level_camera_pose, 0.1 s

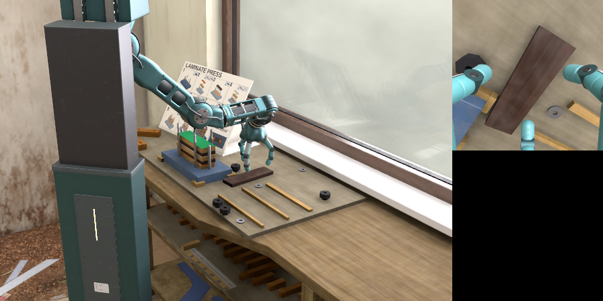R 96 855 2027, 0 100 0, 60 0 -80, 92, tips 0 -55 153, 47 27 153, -47 27 153. Base. Camera 926, 0 37 93, 100 0 0
R524714757500600500560500420092t500500500i500500500m500500500 B500500500

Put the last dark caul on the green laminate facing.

B469500500
